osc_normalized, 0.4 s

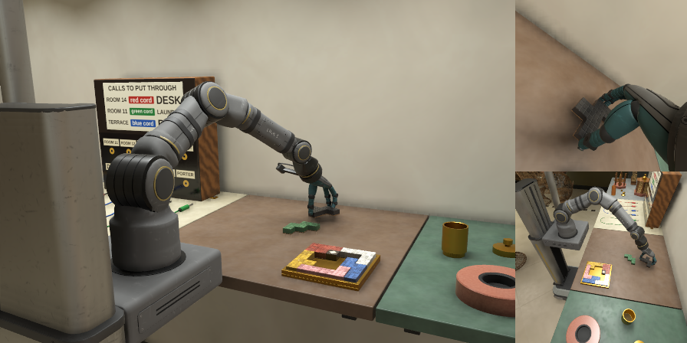R 652 -131 898, 0 0 -100, 92 -39 0, 72, tips 12 -2 105, 20 83 106, 5 83 105. Base. Camera -599 -620 1302, 85 48 -21, 48 -88 -3

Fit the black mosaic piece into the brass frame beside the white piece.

[-0.474, -0.267, 0.071, 0.006, 0.006, 0.169, -0.42, 0.000, 0.000, 0.000, 0.000, 0.000, 0.000, 0.000, 0.000, 0.000, 0.000, 0.000, 0.000]
